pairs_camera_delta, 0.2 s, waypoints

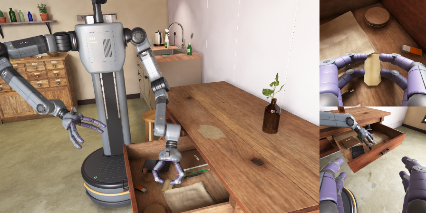R -358 153 1178, 80 58 -14, -39 35 -85, 151, tips 22 -88 176, 22 87 176, -22 87 176, -22 -87 176. L 37 381 1089, -12 95 -30, -97 -4 25, 27, tips 22 23 156, 22 -23 156, -22 -29 156, -22 29 156. Camera 765, -5 -93 -36

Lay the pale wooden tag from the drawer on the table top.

R: position x=+0 y=+0 z=+0 thumb thumb_x=+0 thumb_y=+0 thumb_z=+0 index index_x=+0 index_y=+0 index_z=+0 middle middle_x=+0 middle_y=+0 middle_z=+0 ring ring_x=+0 ring_y=+0 ring_z=+0 | L: position x=+0 y=+1 z=+0 grip=-5 thumb thumb_x=+0 thumb_y=-2 thumb_z=+0 index index_x=+0 index_y=+4 index_z=+0 middle middle_x=+0 middle_y=+1 middle_z=-1 ring ring_x=+0 ring_y=-1 ring_z=-1
